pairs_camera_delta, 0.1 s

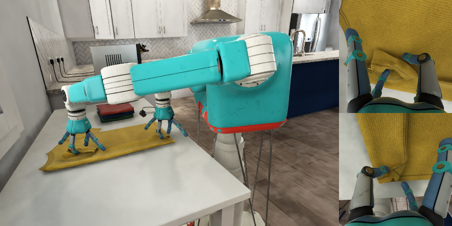R -19 89 823, 5 94 33, 45 -32 83, 43, tips 0 -28 123, 96 0 108, 0 28 123, -96 0 108. L -342 134 747, -5 93 36, 19 -34 92, 43, tips 0 29 123, 90 0 114, 0 -28 123, -94 0 111. Base. Camera 374, -6 -95 -32

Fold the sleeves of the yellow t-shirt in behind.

R: position x=+1 y=-2 z=+3 thumb thumb_x=+0 thumb_y=+0 thumb_z=+0 index index_x=+0 index_y=+0 index_z=+0 middle middle_x=+0 middle_y=+0 middle_z=+0 ring ring_x=+0 ring_y=+0 ring_z=+0 | L: position x=+0 y=-2 z=+4 grip=-1 thumb thumb_x=+0 thumb_y=+0 thumb_z=+0 index index_x=+4 index_y=+0 index_z=-4 middle middle_x=+0 middle_y=+0 middle_z=+0 ring ring_x=-3 ring_y=+0 ring_z=-3 | base forward=+0 left=+0 turn_left=+0.0
